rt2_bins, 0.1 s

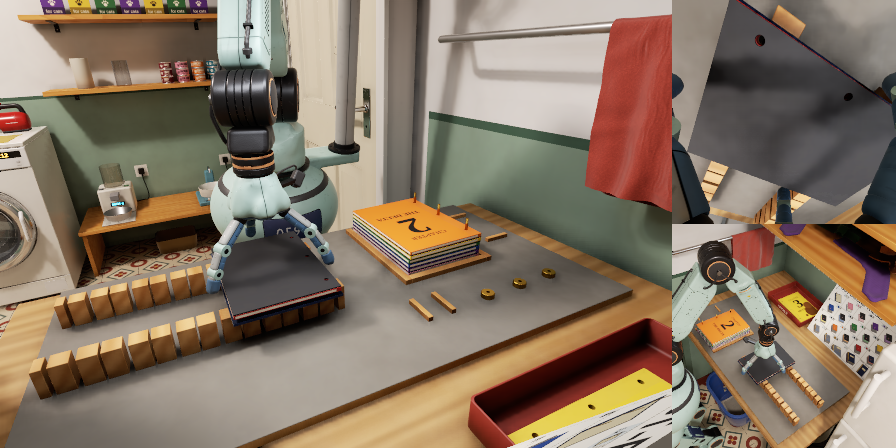R 328 -133 60, -2 0 -100, 100 0 -2, 142, tips 0 -102 133, 88 50 134, -88 50 134. Base. Camera 884 -243 363, -84 36 -40, 41 91 -4

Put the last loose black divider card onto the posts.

0 128 128 128 128 128 128 0 128 128 128 128 128 128 128 128 128 128 128 128
